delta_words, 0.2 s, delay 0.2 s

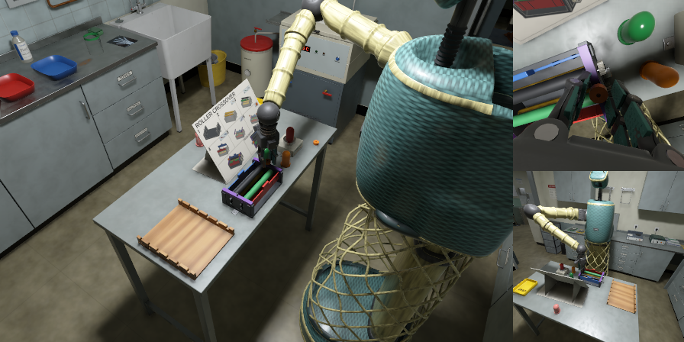R 47 998 1101, 0 100 0, 93 0 36, 35. Base. Camera 1105, 0 70 72, 100 0 0

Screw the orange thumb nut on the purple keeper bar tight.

R right 1 ccw 48 B500500500
